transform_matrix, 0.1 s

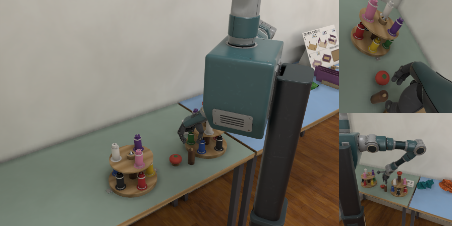R 266 -248 122, -1 1 -100, 97 26 0, 43, tips 15 18 124, 24 76 125, 6 76 125, -10 40 66, -22 39 60. Base. Camera -110 793 885, 36 -79 -50, -91 -41 -1
matrix: -0.257 0.966 -0.007 0.266 0.966 0.257 0.009 -0.248 0.010 -0.005 -1.000 0.122; gripper: 0.043; thumb: 0.015 0.018 0.124; index: 0.024 0.076 0.125; middle: 0.006 0.076 0.125; ring: -0.010 0.040 0.066; little: -0.022 0.039 0.060
base: 0.000 0.000 0.000

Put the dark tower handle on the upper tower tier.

matrix: -0.255 0.967 -0.005 0.263 0.967 0.255 0.008 -0.248 0.009 -0.003 -1.000 0.114; index: 0.024 0.075 0.125; little: -0.021 0.039 0.060
